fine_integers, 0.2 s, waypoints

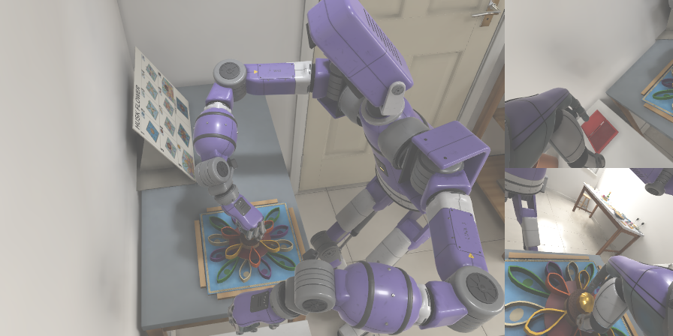R 447 -16 67, 0 1 -100, -49 87 0, 24, tips 14 20 124, 15 74 126, 7 43 68, -10 41 60. L 578 283 221, 0 1 -100, -87 50 0, 41, tips 15 -8 124, 15 -85 125, 6 -43 74, -10 -41 66. Base. Camera 742 635 1106, -29 -61 -74, -90 43 -1
44710,-1569,6731,-7874,30368,96,2409,1432,1958,12430,1541,7426,12568,675,4307,6800,-1003,4056,6044,57843,28316,22110,-15693,27135,37,4063,1495,-845,12422,1480,-8478,12546,607,-4338,7442,-969,-4055,6556,0,0,0

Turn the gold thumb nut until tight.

44757,-1509,6709,-10879,29432,102,2076,1532,2358,12430,1541,7026,12568,575,4307,7400,-1003,4056,6644,57812,28287,22085,-15676,27113,-16,4116,1490,-857,12423,1483,-8461,12546,609,-4370,7361,-970,-4070,6455,-73,29,-3
